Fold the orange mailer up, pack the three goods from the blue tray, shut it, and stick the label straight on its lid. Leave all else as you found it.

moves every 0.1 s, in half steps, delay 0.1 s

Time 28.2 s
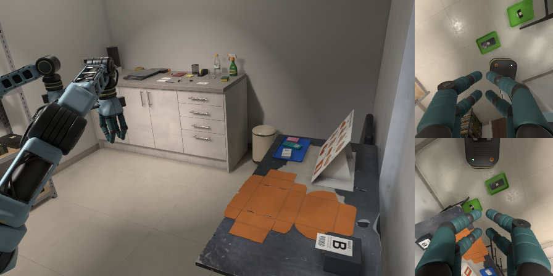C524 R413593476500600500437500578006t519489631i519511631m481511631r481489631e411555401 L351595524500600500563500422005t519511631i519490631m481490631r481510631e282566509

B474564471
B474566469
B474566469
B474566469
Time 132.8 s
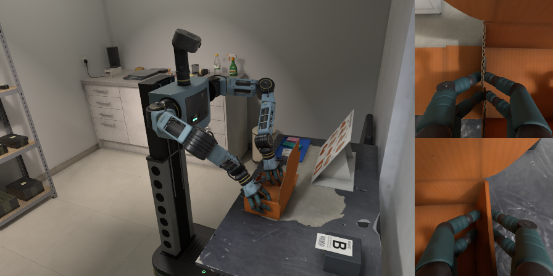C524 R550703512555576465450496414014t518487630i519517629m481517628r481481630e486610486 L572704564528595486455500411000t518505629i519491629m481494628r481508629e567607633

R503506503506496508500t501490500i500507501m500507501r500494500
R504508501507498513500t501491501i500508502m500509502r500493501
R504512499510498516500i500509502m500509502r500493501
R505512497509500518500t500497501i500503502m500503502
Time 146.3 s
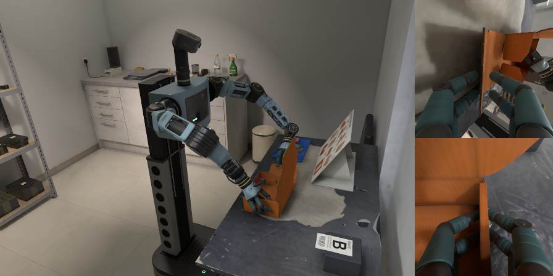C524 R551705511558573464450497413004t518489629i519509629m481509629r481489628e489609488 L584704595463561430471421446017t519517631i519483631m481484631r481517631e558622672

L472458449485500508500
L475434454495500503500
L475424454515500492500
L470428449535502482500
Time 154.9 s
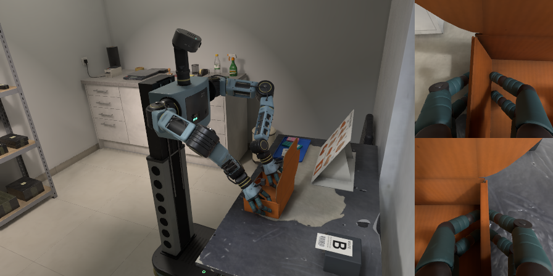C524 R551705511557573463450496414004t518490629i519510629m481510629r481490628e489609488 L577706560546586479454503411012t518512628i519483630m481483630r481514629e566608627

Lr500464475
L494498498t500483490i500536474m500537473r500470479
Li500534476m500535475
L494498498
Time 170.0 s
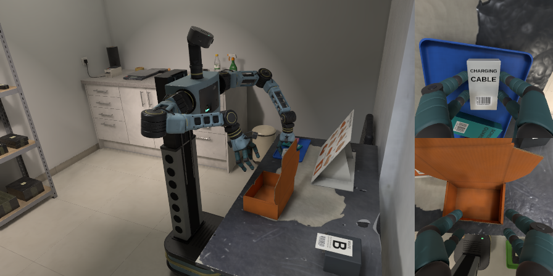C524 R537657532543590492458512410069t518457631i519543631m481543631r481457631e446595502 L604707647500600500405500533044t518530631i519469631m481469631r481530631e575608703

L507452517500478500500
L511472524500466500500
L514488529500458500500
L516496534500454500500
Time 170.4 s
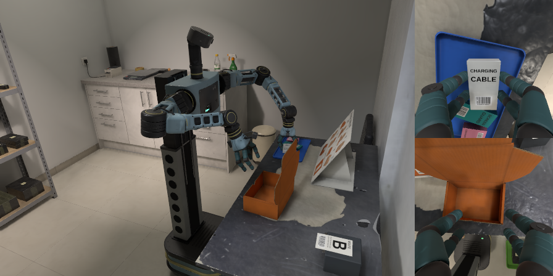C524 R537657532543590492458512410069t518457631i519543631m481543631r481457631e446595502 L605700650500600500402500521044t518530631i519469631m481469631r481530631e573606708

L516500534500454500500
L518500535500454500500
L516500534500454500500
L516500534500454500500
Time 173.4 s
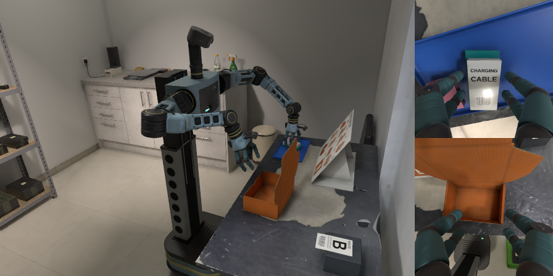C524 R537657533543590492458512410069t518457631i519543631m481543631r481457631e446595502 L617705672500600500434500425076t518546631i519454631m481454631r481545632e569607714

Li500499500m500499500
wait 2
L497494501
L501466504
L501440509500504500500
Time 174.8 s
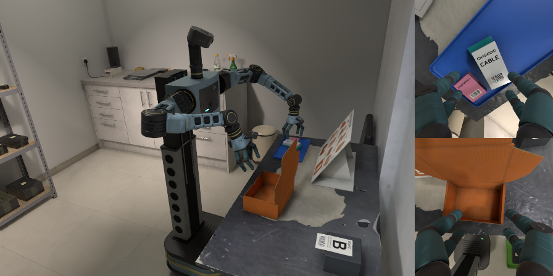C524 R537657533543590492458512410069t518457631i519543631m481543631r481457631e446594502 L620695681500600499402500481077t518547631i519453631m481454631r481547631e564605720

L510494537501578498500
L510494535501576498500
L507496532502566501500
L506496527502554501500
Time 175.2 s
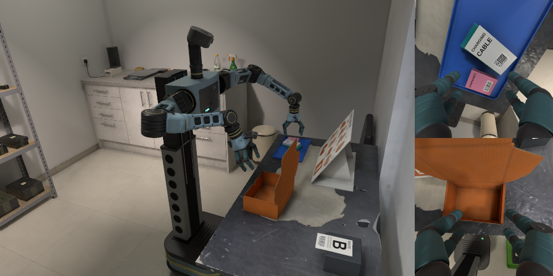C524 R537657533543590492458512410069t518457631i519543631m481543631r481457631e446594502 L622694686500600499402500519077t518547631i519453631m481454631r481547631e562605722

L504498520500544500500
L502498513500534500500e492508504
L501498509501522498500e495516503
hold
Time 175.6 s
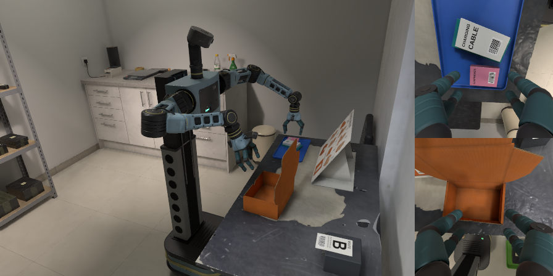C524 R537657533543590492458512410069t518457631i519543631m481543631r481457631e446595502 L623694689500600500409500542077t518547631i519453631m481454631r481547631e562606723

hold
L497498501500500500500
hold
hold
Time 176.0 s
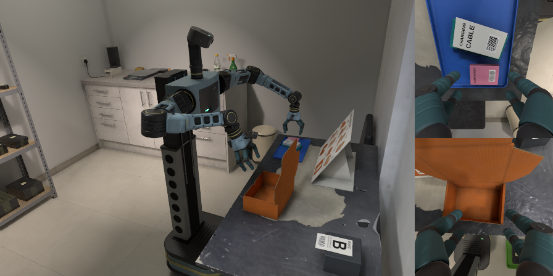C524 R537657533543590492458512410069t518457631i519543631m481543631r481457631e446595502 L623694690500600500411500545077t518547631i519453631m481454631r481547631e561607723

L497524503500498500500
L494548505
L494562505500498500500
L495558503501498498500
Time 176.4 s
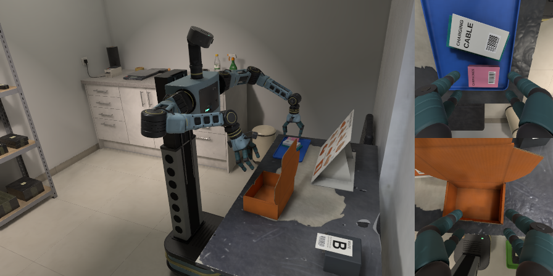C524 R537657533543590492458512410069t518457631i519543631m481543631r481457631e446595502 L623701691500600500410500544077t518547631i519453631m481454631r481547631e562609721

L496552501
L496546499e511524485
L496532499
L496518499
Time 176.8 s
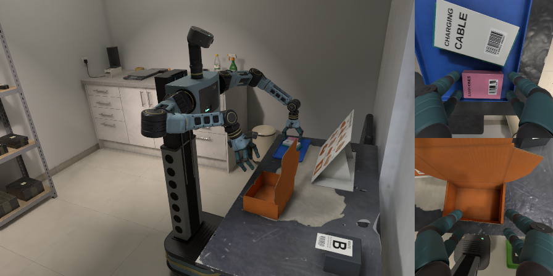C524 R537657533543590492458512410069t518457631i519543631m481543631r481457631e446594502 L622708690500600500410500544077t518547631i519453631m481454631r481547631e564612719

hold
hold
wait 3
Lt500496500i500504500m500504500r500496500
hold
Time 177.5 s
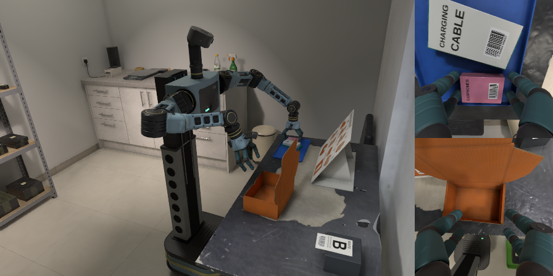C524 R537657533543590492458512410069t518457631i519543631m481543631r481457631e446594502 L622709690501600500410500544076t518546631i519454631m481454631r481546631e564612719

Li500504500m500504500r500496500
Lt500496500i500504500m500504500r500496500
Lt500496500i500504500m500505500r500496500
Lt500496500i500504500r500495500
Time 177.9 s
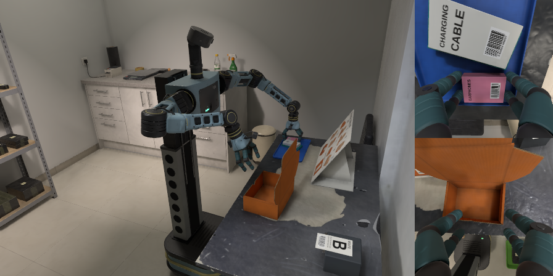C524 R537657533543590492458512410069t518457631i519543631m481543631r481457631e446594502 L622709691501600500410500544067t518541631i519458631m481458631r481542631e564612719

Lt501500500i500501500m500501500r500499500
Lt500496500i500507500m500507500r500494500
Lt500493499i500512499m500512499r500488499
Lt500491499i500515499m500515499r500486499
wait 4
L500484500
L500458500
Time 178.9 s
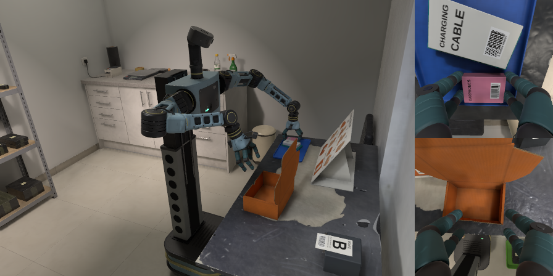C524 R537657533543590492458512410069t518457631i519543631m481543631r481457631e446594502 L622708690501600500410500544064t519540631i519459631m481460631r481540631e564612719

L499438496500502500500
L493430483499508502500
L487444460499516502500
L479468433499526502500
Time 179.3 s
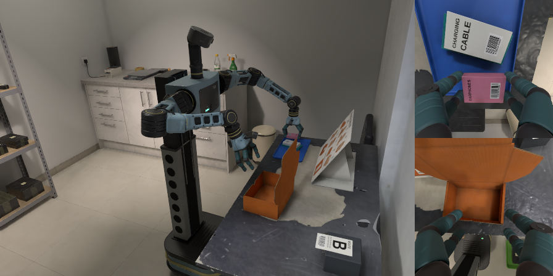C524 R537657533543590492458512410069t518457631i519543631m481543631r481457631e446594502 L622699688500600500412500547064t519540631i519459631m481460631r481540631e562609722

L474490414500532500500
L472504408500536500500
L476512423500530500500
L484520451
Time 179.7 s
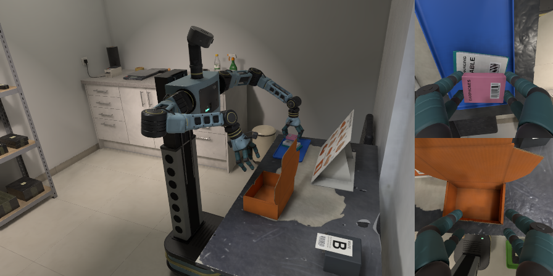C524 R537657532543590492458512410069t518457631i519543631m481543631r481457631e446594502 L618698674500600500422500562064t519540631i519459631m481460631r481540631e565610719

L490522478
hold
hold
hold
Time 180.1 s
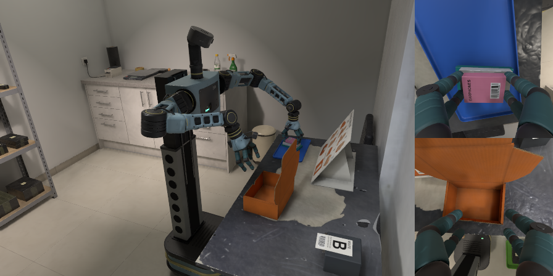C524 R537657532543590492458512410069t518457631i519543631m481543631r481457631e446594502 L617701672500600500424500565064t519540631i519459631m481460631r481540631e566611717

hold
hold
hold
L498498499
L499498497
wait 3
Lt500494499i500510499m500510499r500490499
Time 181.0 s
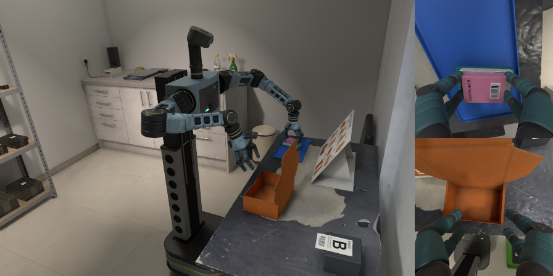C524 R537657533543590492458512410069t518457631i519543631m481543631r481457631e446594502 L617701671500600500424500565067t519542631i519458631m481458631r481542631e566612717

Lt500498500i500503500m500503500r500497500
Lt500501500i500499500m500499500r500501500
Lt500503500i500497500m500497500r500503500
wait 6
L497494501
L497474501500496500500
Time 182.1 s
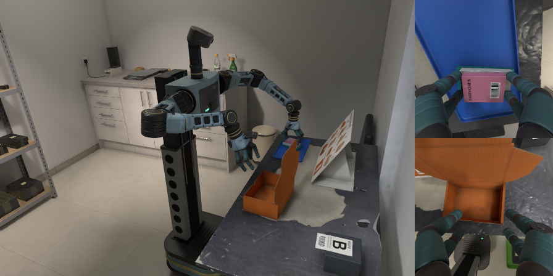C524 R537657532543590492458512410069t518457631i519543631m481543631r481457631e446594502 L617701671500600500424500565070t519543631i519457631m481457631r481543631e566611717

L497454501500488500500
L497454501500464500500
L498468499500440500500
L498484499500420500500
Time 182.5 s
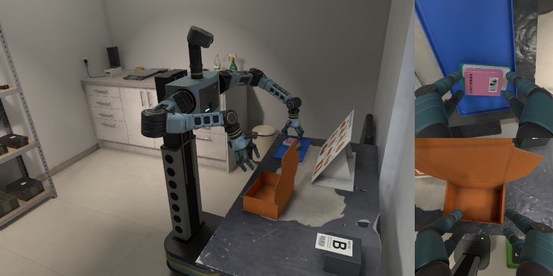C524 R537657533543590492458512410069t518457631i519543631m481543631r481457631e446594502 L617695671500600500417500556070t519543631i519457631m481457631r481543631e565610719

L500492500500412500500
L497494501500410500500
L497494501500410500500e503494499
L497492501500412500500
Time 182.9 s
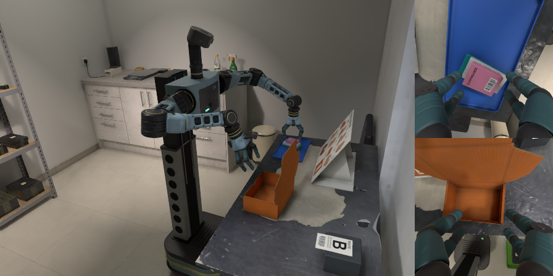C524 R537657532543590492458512410069t518457631i519543631m481543631r481457631e446594502 L617694671500600500400500504070t519543631i519457631m481457631r481543631e564610719

L497494501500412500500
L497494501500410500500
L498494499500410500500
L498494499500410500500
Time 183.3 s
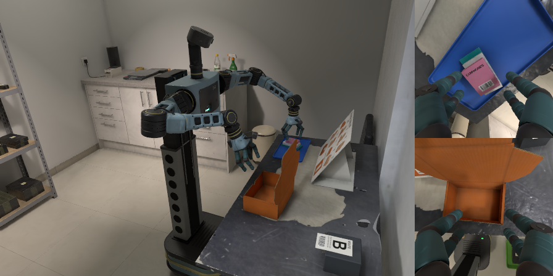C524 R537657532543590492458512410069t518457631i519543631m481543631r481457631e446595502 L617693671500600500411500455070t519543631i519457631m481457631r481543631e564609719

L496498499500416500500
L496516501500438500500
L497538501
L497556501
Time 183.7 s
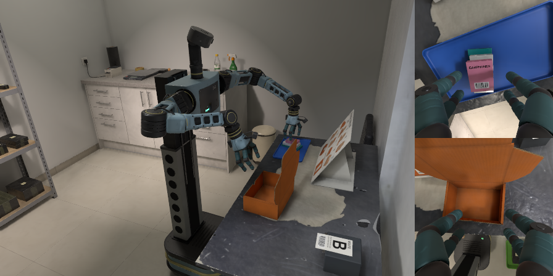C524 R537657533543590492458512410069t518457631i519543631m481543631r481457631e446595502 L617695671499600500434500425070t519543631i519457631m481457631r481543631e565610719

L500564500
L498566499
L497562501
L497542501
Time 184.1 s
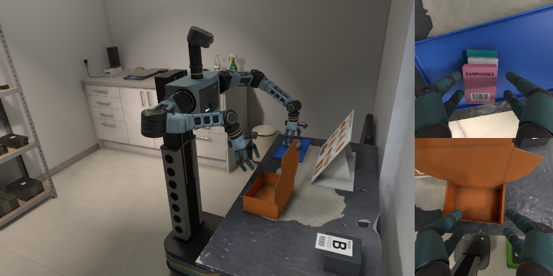C524 R537657532543590492458512410069t518457631i519543631m481543631r481457631e446595502 L617704671499600500435500424070t519543631i519457631m481457631r481543631e567613716

L497522501501500498500
hold
hold
hold
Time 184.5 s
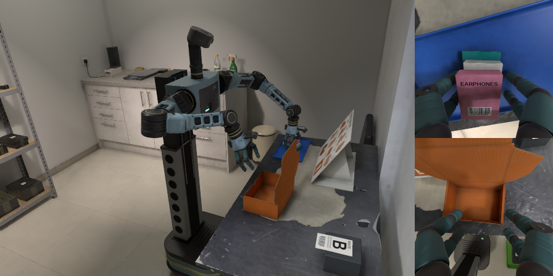C524 R537657533543590492458512410069t518457631i519543631m481543631r481457631e446595502 L617709672500600500435500424070t519543631i519457631m481457631r481543631e567615715

Lt500494500i500505500m500505500r500495500
hold
Lt500494500r500495500
Lt500495500i500505500m500499500r500495500
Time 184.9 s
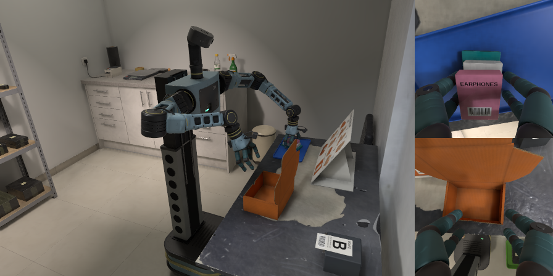C524 R537657533543590492458512410069t518457631i519543631m481543631r481457631e446595502 L617709672500600500435500424060t519537631i519461631m481460631r481539631e567614715

Lt500495500i500505500m500499500r500495500
Lt500495500i500505500r500495500
Lt500495500i500499500r500495500
Lt500495500r500495500
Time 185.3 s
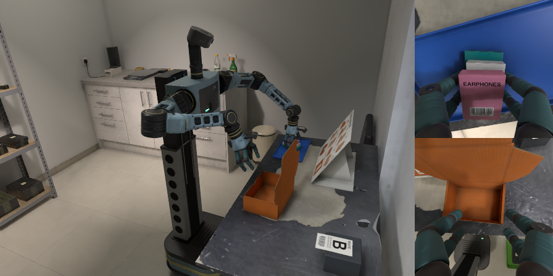C524 R537657532543590492458512410069t518457631i519543631m481543631r481457631e446595502 L617709672500600500435500424053t519532631i519463631m481459631r481533631e567614715

Lt500501500r500495500
Lr500495500
Lr500495500
Lr500498500
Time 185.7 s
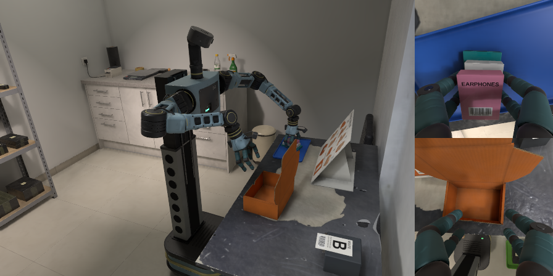C524 R537657532543590492458512410069t518457631i519543631m481543631r481457631e446595502 L617709671500600500435500424056t519533631i519461631m481459631r481529631e567614715

Lt500496500i500505500m500505500r500495499
Lt500492499i500511499m500511499r500490498
Lt500490498i500515498m500515498r500486496
hold
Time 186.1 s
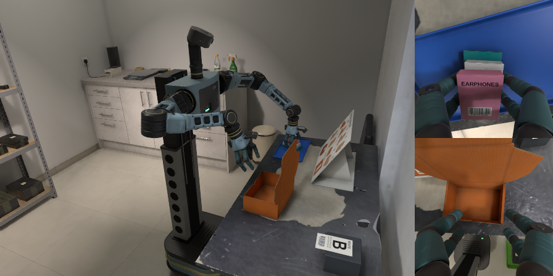C524 R537657533543590492458512410069t518457631i519543631m481543631r481457631e446595502 L617709672500600500435500424050t519530630i519463631m481462631r481528631e567614715

Lt500493499m500513499
Lt500494499r500487497
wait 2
L498494499
L498470499
L498442499
L497422497
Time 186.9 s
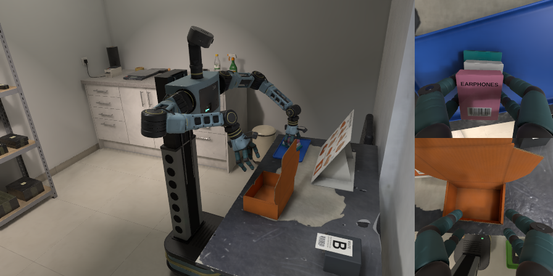C524 R537657532543590492458512410069t518457631i519543631m481543631r481457631e446595502 L617707671500600500435500424050t519529630i519463631m481462631r481528631e566613716

L492414491500504500500
L480416469500520500500
L467422446500542500500e501474504
L454430421500562500500
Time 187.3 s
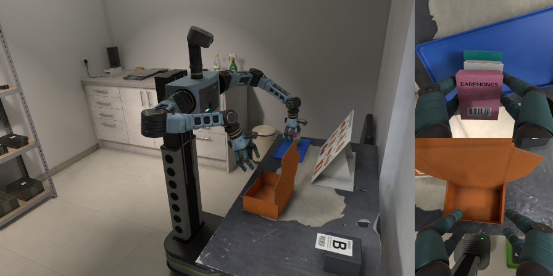C524 R537657533543590492458512410069t518457631i519543631m481543631r481457631e446595502 L614692667500600500429500430050t519529630i519463631m481462631r481528631e565609719

L444436403500574500500
L439440395499578502500
L438442390499580502500
L435444392501580503500
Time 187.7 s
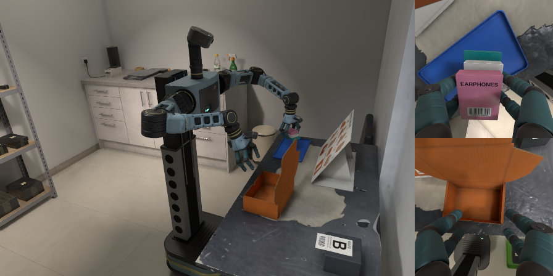C524 R537657532543590492458512410069t518457631i519543631m481543631r481457631e446595502 L607683653500600500408500460050t519529630i519463631m481462631r481528631e568607715

L436444390500582500500
L435444392500582500500
L435444392500580500500
L435442392500580500500
